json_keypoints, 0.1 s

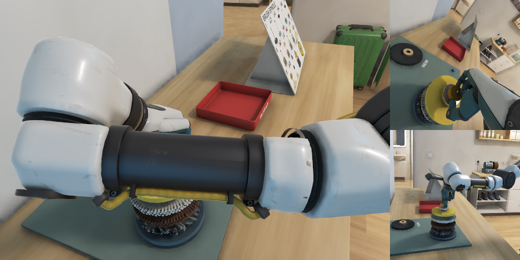R 569 -354 953, 0 0 -100, -50 -87 0, 21, tips 17 21 107, 17 71 108, 6 43 74, -10 40 66, -21 39 60. Base. Camera 484 -57 1250, 6 -78 -62, -100 -2 -6
{"arm": {"points": [569.2, -353.6, 1072.7, 579.6, -335.9, 952.7, 559.3, -371.5, 952.7], "thumb": [16.6, 21.3, 107.0], "index": [17.0, 71.4, 108.2], "middle": [6.5, 43.2, 74.5], "ring": [-10.2, 40.3, 66.0], "little": [-21.5, 39.2, 59.7]}, "base": [0.0, 0.0, 0.000]}

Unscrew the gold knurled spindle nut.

{"arm": {"points": [569.2, -354.3, 1071.7, 578.8, -336.5, 951.7, 559.8, -372.0, 951.7], "thumb": [16.6, 22.3, 106.0], "index": [17.0, 68.4, 106.2], "middle": [6.5, 43.2, 73.5], "ring": [-10.2, 40.3, 65.8], "little": [-21.1, 39.3, 58.9]}, "base": [-0.1, 0.0, 0.000]}
